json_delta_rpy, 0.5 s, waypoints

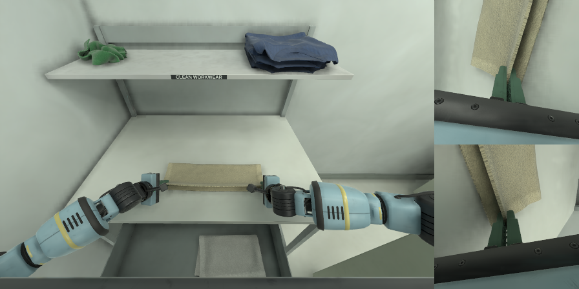R 513 -200 826, 71 0 -70, 70 0 71, 4. L 521 225 827, 68 -27 -68, -70 1 -71, 3. Base. Head 0 43. Camera 137 0 1415, 73 0 -68, 0 -100 0

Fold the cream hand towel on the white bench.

{"right": {"position": {"x": -2.7, "y": 0.1, "z": 5.0}, "grip": 0.25}, "left": {"position": {"x": -3.1, "y": 0.6, "z": 5.1}, "rotation": {"roll": 0.0, "pitch": -0.3, "yaw": 0.0}, "grip": 0.26}, "base": {"forward": -0.2, "left": 0.0, "turn_left": 0.0}}
